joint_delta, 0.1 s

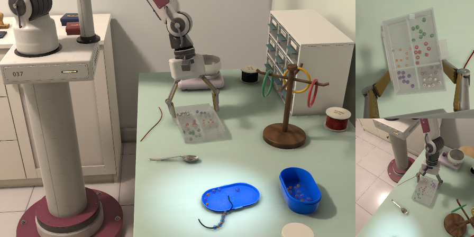R joints -61 50 92 -21 25 71, 364 534 24, 25 14 -96, 15 -98 -11, 125. Camera 1561 403 680, -87 5 -49, 7 100 -2

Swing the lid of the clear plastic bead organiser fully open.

R503495512496493502483
